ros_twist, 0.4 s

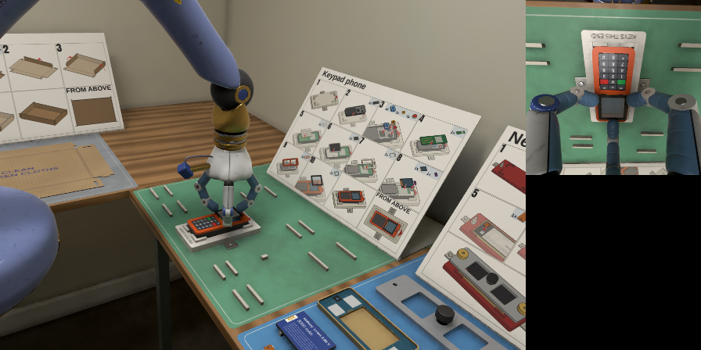R 530 6 854, 0 0 -100, 44 90 0, 42, tips 0 -30 133, 25 14 133, -25 14 132. Camera 205 -632 1293, 48 76 -44, 86 -50 7

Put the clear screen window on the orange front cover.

twist: {linear: {x: 0.002, y: -0.001, z: -0.008}, angular: {x: 0.00, y: 0.00, z: 0.00}}
gripper: {position: 0.027}
thumb: {thumb_x: 0.000, thumb_y: 0.000, thumb_z: 0.000}
index: {index_x: 0.000, index_y: 0.000, index_z: 0.000}
middle: {middle_x: 0.000, middle_y: 0.000, middle_z: 0.000}
